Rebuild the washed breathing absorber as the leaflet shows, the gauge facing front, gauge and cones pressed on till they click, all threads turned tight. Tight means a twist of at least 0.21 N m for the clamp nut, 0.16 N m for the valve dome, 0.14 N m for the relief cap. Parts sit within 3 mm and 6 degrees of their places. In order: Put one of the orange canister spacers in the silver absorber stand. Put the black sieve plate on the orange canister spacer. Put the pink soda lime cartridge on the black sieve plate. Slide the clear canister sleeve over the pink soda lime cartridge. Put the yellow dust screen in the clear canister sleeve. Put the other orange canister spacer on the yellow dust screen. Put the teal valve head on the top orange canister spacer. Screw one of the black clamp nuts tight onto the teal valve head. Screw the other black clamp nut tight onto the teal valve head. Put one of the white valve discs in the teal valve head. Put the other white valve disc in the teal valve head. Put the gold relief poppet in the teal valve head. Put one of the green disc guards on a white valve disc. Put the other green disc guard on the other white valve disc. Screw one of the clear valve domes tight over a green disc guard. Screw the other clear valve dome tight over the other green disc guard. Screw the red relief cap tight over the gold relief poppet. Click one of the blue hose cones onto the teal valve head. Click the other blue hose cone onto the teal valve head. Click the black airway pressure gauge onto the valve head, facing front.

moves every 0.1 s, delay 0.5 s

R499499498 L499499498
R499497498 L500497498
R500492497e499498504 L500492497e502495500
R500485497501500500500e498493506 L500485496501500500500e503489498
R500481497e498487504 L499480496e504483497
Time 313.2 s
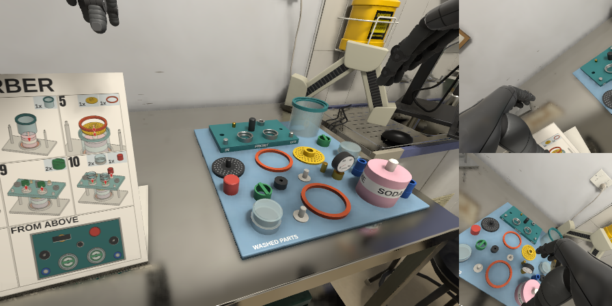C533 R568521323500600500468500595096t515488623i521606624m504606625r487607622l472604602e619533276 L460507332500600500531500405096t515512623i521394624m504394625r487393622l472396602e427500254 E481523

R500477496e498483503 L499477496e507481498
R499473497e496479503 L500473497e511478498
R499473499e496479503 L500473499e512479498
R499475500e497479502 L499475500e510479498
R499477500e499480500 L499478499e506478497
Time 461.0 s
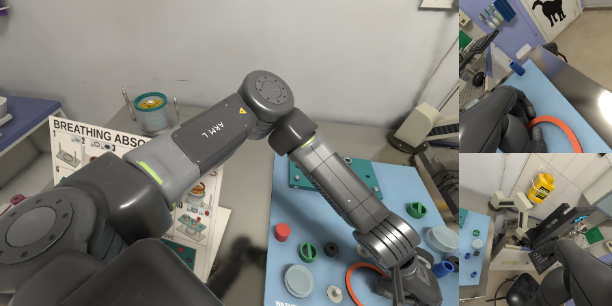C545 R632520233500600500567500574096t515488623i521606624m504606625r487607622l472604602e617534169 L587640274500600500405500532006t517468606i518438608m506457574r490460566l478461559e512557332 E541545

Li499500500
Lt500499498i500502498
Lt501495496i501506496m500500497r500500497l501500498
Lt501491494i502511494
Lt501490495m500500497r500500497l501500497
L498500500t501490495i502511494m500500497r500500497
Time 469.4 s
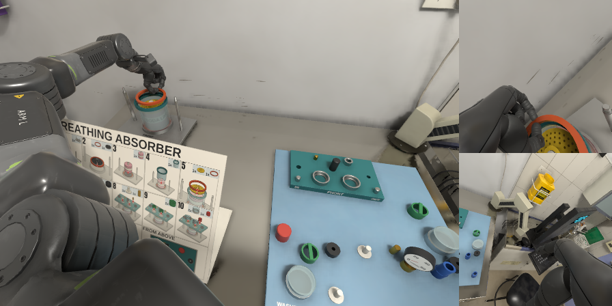C545 R633520233500600500567500574096t515488623i521606624m504606625r487607622l472604602e618534169 L435607434502600505461505408000t518464606i519446608m506455562r490458556l478458550e411553334 E541545

L501503499
L501503499
L501502499
hold
L501499499
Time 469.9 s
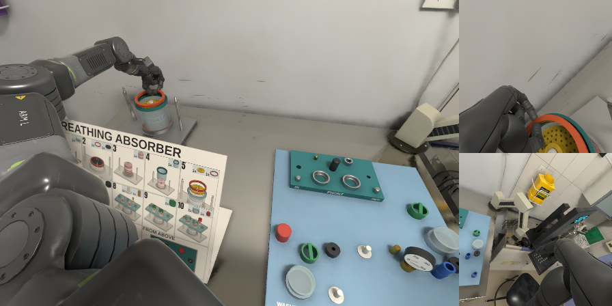C545 R633520233500600500567500574096t515488623i521606624m504606625r487607622l472604602e618534169 L434609435504600506461507408000t518464606i519446608m506455562r490458556l478458550e411553334 E541545

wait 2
Lt500494497i501506497
Lt500500501i500501500
Lt500501500i500499500
Lt500502500i500498500
Lt500502499i500497499
Lt500503500i500497500
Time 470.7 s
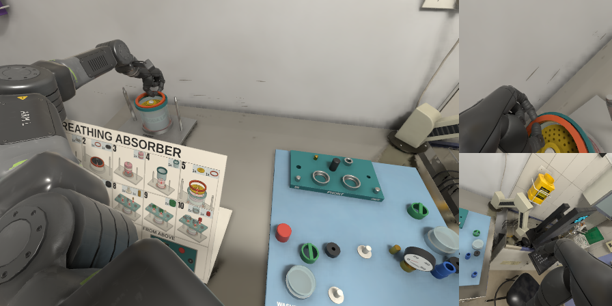C545 R633520233500600500567500574096t515488623i521606624m504606625r487607622l472604602e618534169 L434610435504600506461507408000t518464606i519446608m506455562r490458556l478458550e411554334 E541545

L500493500t500506500i499491500m500501504r500500503l500501503
L501485499t500504500i499493500m500502507r500501504
L501478499498499501500t500502500i499495500m500501508r501503505l501502506
L501476500496500502500m500501507r500501506l501501503
L502479501495500503500m500500505l501502503
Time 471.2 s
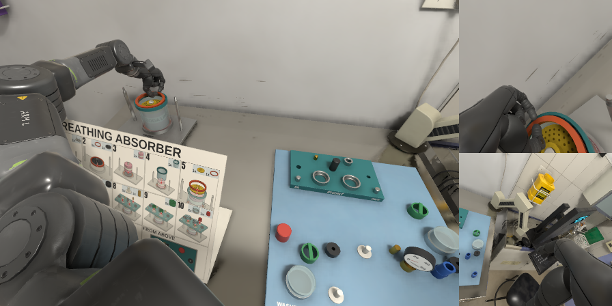C545 R633520233500600500567500574096t515488623i521606624m504606625r487607622l472604602e618534169 L434610435504600506461507408002t518466606i519443607m506455562r490458556l478458550e411554334 E541545

L502485500496500503500r500499503l501501503
L501492500r500500502
L500496500499500500500r500500502l500500502
Lm500500501
Ll500500501
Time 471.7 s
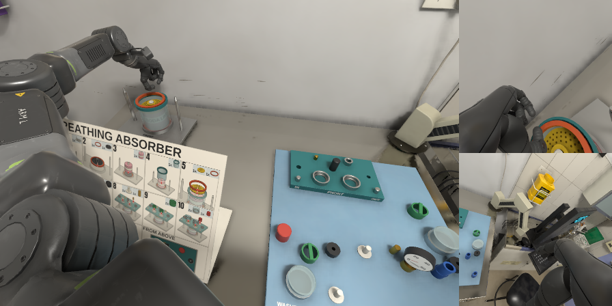C545 R633520233500600500567500574096t515488623i521606624m504606625r487607622l472604602e618534169 L434602435502600503461503408009t518471606i518436608m506457572r490460563l478460556e412552335 E541545

hold
hold
L501499499t500500501i500499502m500500501
Lt500507509i499491511m499499512
Lt501522517i501476517m498489532
Lt500534516i505465514m499460547
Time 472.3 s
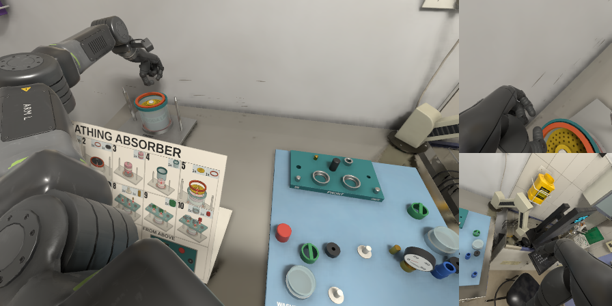C545 R633520233500600500567500574096t515488623i521606624m504606625r487607622l472604602e618534169 L434599435500600499461499408009t518471606i518436608m506457574r490460566l479461559e415550337 E541545

Lt500533507i504472505m501441537
Lt497520500i505486500m502454518
Lt497510498i503494498m502472502
Lm500489499
hold
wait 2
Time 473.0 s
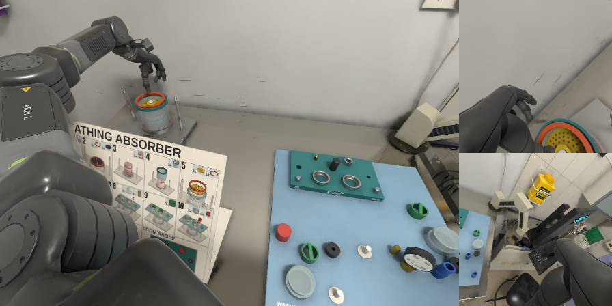C545 R633520233500600500567500574096t515488623i521606624m504606625r487607622l472604602e618534169 L434599435500600499461499408076t518503625i521400626m505423623r490460566l479461559e415550337 E541545

L503490498
L507483495
L521486487500502500500
L534494479500505500500
L542500475500506500500
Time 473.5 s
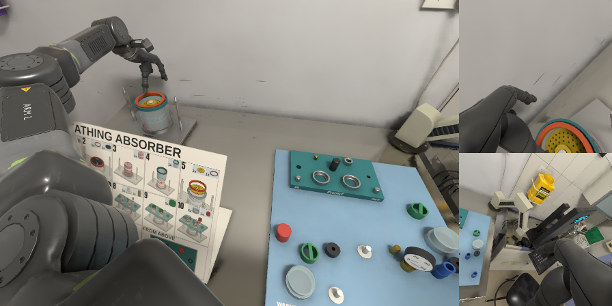C545 R633520233500600500567500574096t515488623i521606624m504606625r487607622l472604602e618534169 L434599435500600499461499408096t515513623i523399626m506394625r490460566l479461559e415550337 E541545

L544504475500506500500
L545505474500506500500
L545505474500506500500
L545505474500506500500e500498499
L545506474500506500500e503495501
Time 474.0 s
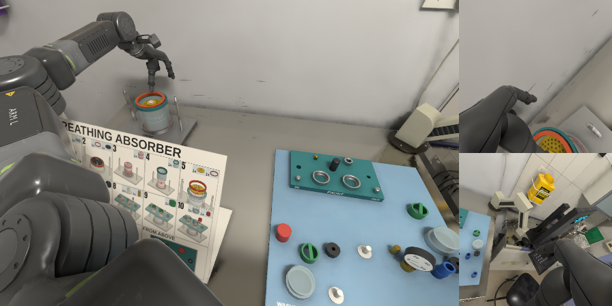C545 R633520233500600500567500574096t515488623i521606624m504606625r487607622l472604602e618534169 L444595429500600499457500410096t515513623i523399626m506394625r490460566l479461559e411551334 E541545

L545505474500506499500
L545505474499506500500
L544505474499506500500
L545505475500506500500
L546506477500506499500
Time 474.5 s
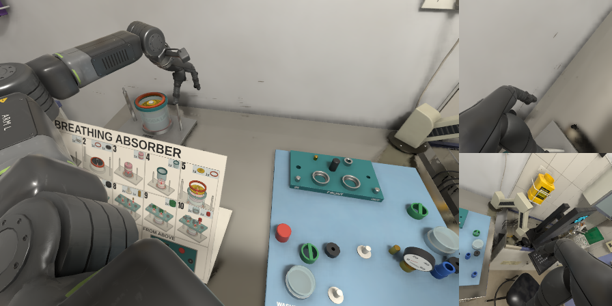C545 R633520233500600500567500574096t515488623i521606624m504606625r487607622l472604602e618535169 L468598415499600500447500415096t515513623i523399626m506394625r490460566l479461559e408553332 E541545

L547505479500506499500e520487512
L548506483500506500500
L548504488500506500500
L549505493500506500500
L551505497500506500500
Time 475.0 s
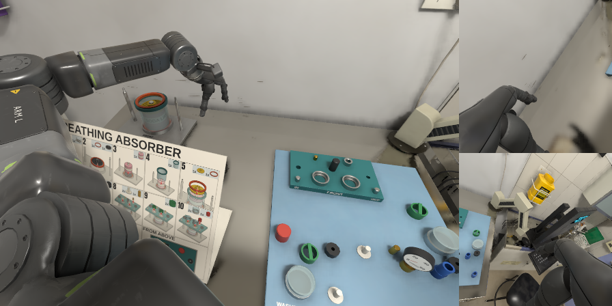C545 R633520233500600500567500574096t515488623i521606624m504606625r487607622l472604602e618535168 L492602401499600500438500421096t515513623i523399626m506394625r490460566l479461559e412550335 E541545

L551505500500506500500
L549505502500506499500e544494512
L545507502500505499500
L537510502500504500500
L522514501
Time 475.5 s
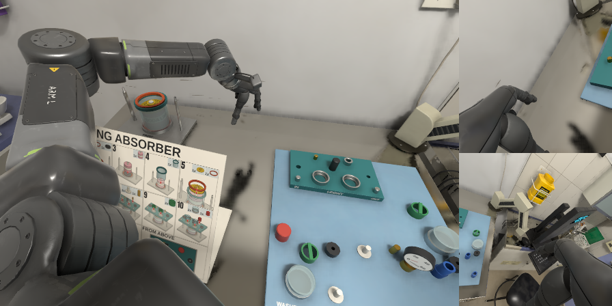C545 R633520233500600500567500574096t515488623i521606624m504606625r487607622l472604602e618534169 L518605394499600500430499429096t515513623i523399626m506394625r490460566l479461559e428543343 E541545

L508514501501501499500
L500508500
hold
hold
hold
